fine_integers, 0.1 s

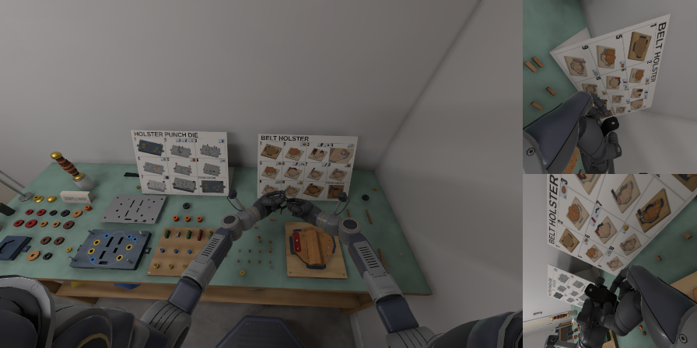R 529 -66 145, 13 99 8, 79 -5 -60, 11, tips 17 29 106, 18 64 108, 6 45 65, -10 42 58, -22 41 53. L 551 -68 172, 22 -93 30, -79 1 61, 20, tips 17 -22 107, 17 -70 108, 7 -44 64, -10 -42 56, -22 -41 52. Base. Head 3 48. Camera 112 3 768, 67 4 -74, 5 -100 0
52867,-6553,14464,-14312,-5974,-8393,1076,1732,2869,10645,1785,6430,10815,633,4460,6512,-961,4175,5847,-2155,4081,5289,55075,-6820,17170,12568,-4175,9576,1955,1701,-2245,10678,1700,-6980,10807,662,-4420,6400,-964,-4211,5639,-2175,-4127,5165,0,0,0,519,8375

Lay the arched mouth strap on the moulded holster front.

52870,-6559,14454,-14315,-5974,-8393,0,1770,3112,10502,1859,5946,10634,635,4467,6511,-972,4157,5879,-2126,4084,5277,55092,-6807,17188,12564,-4168,9584,2050,1674,-2189,10676,1675,-7140,10809,662,-4320,7200,-964,-4011,6339,-2169,-3956,5722,-3,-19,-1,541,8379
